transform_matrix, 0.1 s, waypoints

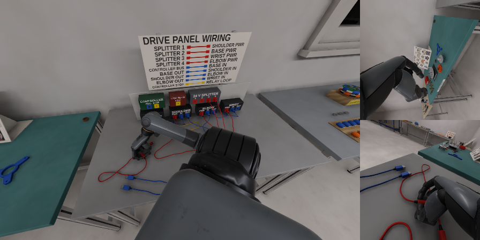R 417 -266 1, -29 19 -94, 63 78 -3, 1, tips 17 32 107, 25 56 109, 6 45 64, -14 43 56. L 517 391 286, 66 41 -64, -64 75 -18, 15, tips 17 -24 123, 25 -69 125, 6 -44 75, -13 -40 66. Base. Head -62 44. Camera 90 -72 597, 34 -63 -70, -88 -47 0
right matrix: -0.722 0.630 -0.285 0.417 0.600 0.776 0.194 -0.266 0.344 -0.031 -0.939 0.001; gripper: 0.001; thumb: 0.017 0.032 0.107; index: 0.025 0.056 0.109; middle: 0.006 0.045 0.064; ring: -0.014 0.043 0.056
left matrix: -0.399 -0.641 0.656 0.517 -0.529 0.745 0.407 0.391 -0.749 -0.185 -0.636 0.286; gripper: 0.015; thumb: 0.017 -0.024 0.123; index: 0.025 -0.069 0.125; middle: 0.006 -0.044 0.075; ring: -0.013 -0.040 0.066
base: 0.000 0.000 0.000
head: -1.076 0.769

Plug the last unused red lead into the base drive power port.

right matrix: -0.722 0.630 -0.286 0.427 0.600 0.776 0.194 -0.272 0.344 -0.031 -0.938 -0.002; gripper: 0.000; thumb: 0.018 0.038 0.105; index: 0.025 0.051 0.106; middle: 0.006 0.044 0.064; ring: -0.013 0.042 0.058
left matrix: -0.401 -0.640 0.656 0.517 -0.527 0.747 0.406 0.391 -0.750 -0.183 -0.636 0.285; thumb: 0.016 -0.025 0.123; index: 0.026 -0.070 0.125; middle: 0.006 -0.043 0.074; ring: -0.013 -0.041 0.067
head: -1.070 0.769
